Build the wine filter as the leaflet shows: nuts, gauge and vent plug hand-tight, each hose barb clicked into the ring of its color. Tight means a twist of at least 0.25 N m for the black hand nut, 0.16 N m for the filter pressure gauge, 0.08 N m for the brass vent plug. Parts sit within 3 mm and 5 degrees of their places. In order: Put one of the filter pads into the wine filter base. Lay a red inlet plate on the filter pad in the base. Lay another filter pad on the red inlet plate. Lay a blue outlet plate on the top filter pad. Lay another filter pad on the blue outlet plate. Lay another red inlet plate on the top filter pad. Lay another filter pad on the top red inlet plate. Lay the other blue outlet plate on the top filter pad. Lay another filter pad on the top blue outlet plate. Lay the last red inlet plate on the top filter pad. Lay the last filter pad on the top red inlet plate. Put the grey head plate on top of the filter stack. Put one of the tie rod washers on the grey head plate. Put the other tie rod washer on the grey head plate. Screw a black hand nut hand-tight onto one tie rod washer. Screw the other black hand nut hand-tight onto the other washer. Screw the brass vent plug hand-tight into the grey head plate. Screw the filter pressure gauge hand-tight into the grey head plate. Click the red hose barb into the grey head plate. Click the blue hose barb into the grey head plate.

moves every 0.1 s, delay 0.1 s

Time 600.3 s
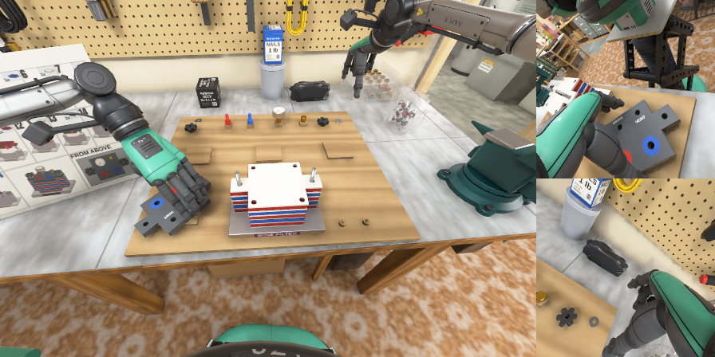C548 R559566399500600503494497600071t515488623i516605624m506544578r490540566l478539560e585523292 L450587312500600498421501561096t515519619i520391623m504386621r487386618l472389598e381535267 E503544

hold
hold
R500498500t500503501i499498501 L500501500
R500493500t500508502i499489502 L501506500501500499500
R500491500t500513501i500484500 L502511500501500498500
R500507499t500512500i500489500 L501514500
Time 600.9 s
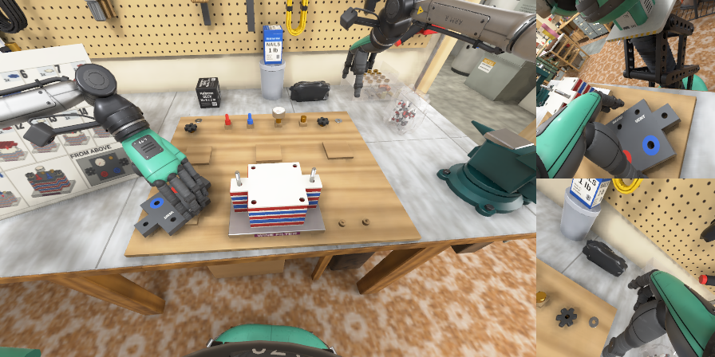C548 R559565399500600503494497600066t515491624i515601625m506543574r490540566l478539560e584522292 L450588312500600499421501561096t515519619i520391623m504386621r487386618l472389598e381535266 E503544

R500528499t500509497i500495497 L500513500
R500543500t500509492i500494490 L500508500
R500545501t501512484i501489483
R500530500t500510485i501490485e501509500 Li501496497
Rt500510490i501492492 Li501495496
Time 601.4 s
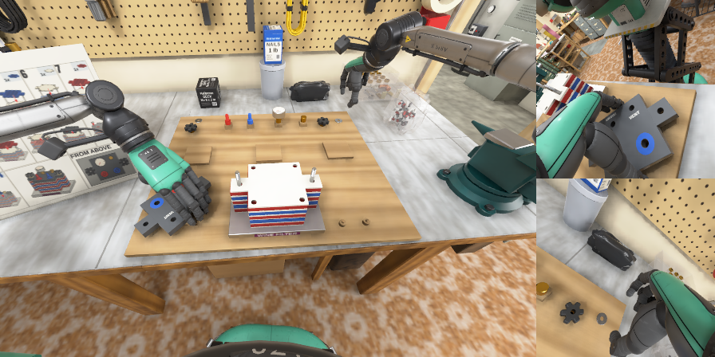C548 R559580399500600502494498600036t516511616i515581616m506543574r490540566l478539560e585528292 L451593312502600499421502561096t515519619i521391623m504386621r487386618l472389598e381537266 E503544

Rt499501499i499500500 L500500499i501495495
Rt501506498i501495498m500500498r500501498l501500498 Lt500497502i500504502m500503502r500502502l500503502
Rt500502499i500499499m501500500r500501500l501500500 Lt500491504i500510505m500509504r500508504l500507505
Rt501503498i501496498m500500499l500500499 Lt500488504m500513503r500512504l500510506
Rt500499500i500500501m500500501r500500501l500500501 Lt500493502i500508503m500511502r500511502l500506504
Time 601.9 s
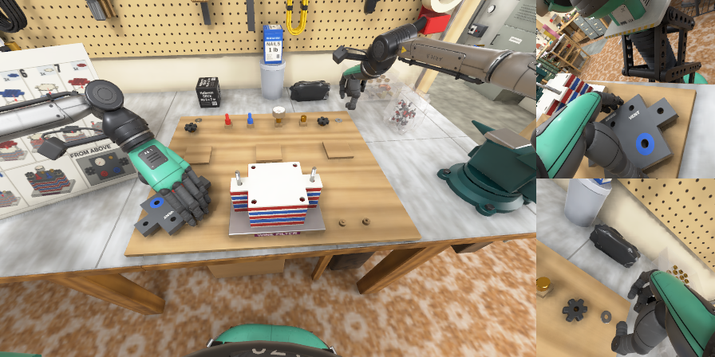C548 R559582399500600503494497600022t516521607i517573607m506543573r490540565l479539559e586528292 L451593312502600499421502561096t515516621i521390623m504390623r487389620l472392600e381537266 E503544

Rt500499500i500499500 Lt500501499i500501500m501504501r500504500
Rt500503499i500496499m500500498r500500498l500500499 Lt500499500i500502501l500501501
Rt500499500i500499500m500500501r500500501l501500500 Lt500493502i499505502m501504501r500501500l501503502
Rt501500501i500501501m500500501r500500501l500500501 Lt500486504i499507502m500505501r500503501
Rt500500501r500500501l500500501 Lt500486503i500508502m500506501
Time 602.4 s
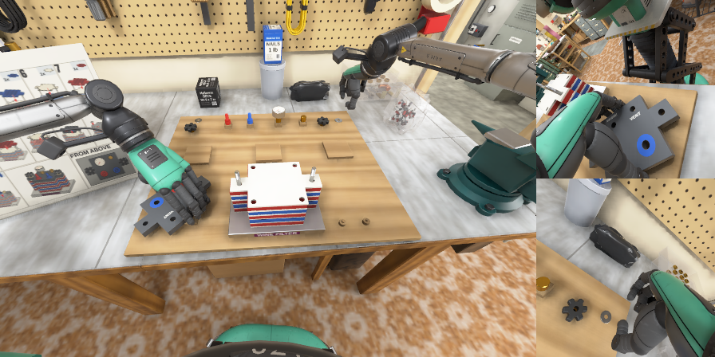C548 R559582399500600503494497600021t516521606i517570607m506543574r490540566l479539559e586528292 L451593312502600499421503561096t515515621i521395624m504395625r487398621l472400605e381537266 E503544

Lt500486503m500507501l500501501
hold
Li500509503
hold
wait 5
R500503500
